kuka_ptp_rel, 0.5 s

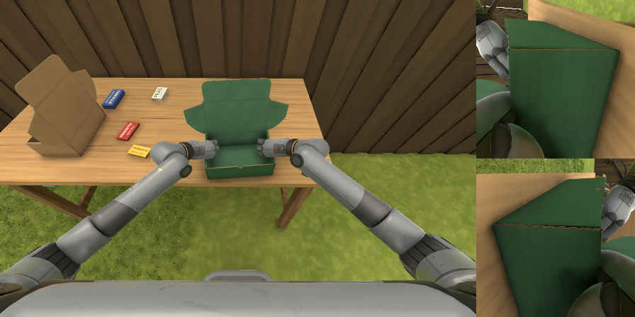R joints 15 39 -35 101 58 -32 -83, 612 -120 43, 76 6 -65, -8 100 0, 19, tips 17 29 123, 25 64 124, 6 64 125, -14 64 121. L joints 12 37 -36 103 41 -32 -67, 603 123 41, 75 3 -66, -4 100 0, 4, tips 16 -35 124, 24 -55 125, 6 -55 124, -13 -54 120. Torso joints 679. Base. Head 0 54. Camera 121 0 644, 59 0 -81, 0 -100 0

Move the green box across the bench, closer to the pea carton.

R: PTP_REL {A1 0.25, A2 -0.46, A3 -0.59, A4 -1.41, A5 0.65, A6 0.84, A7 -1.09}
R: GRIP(11.7)
R: SET_thumb({thumb_x -0.1, thumb_y 4.5, thumb_z 0.0})
R: SET_index({index_x 0.2, index_y -4.1, index_z 0.0})
R: SET_middle({middle_x 0.0, middle_y -5.1, middle_z 0.0})
R: SET_ring({ring_x -0.2, ring_y -5.1, ring_z 0.0})
L: PTP_REL {A1 0.15, A2 -0.04, A3 -0.06, A4 -0.20, A5 0.13, A6 0.01, A7 -0.05}
L: GRIP(0.0)
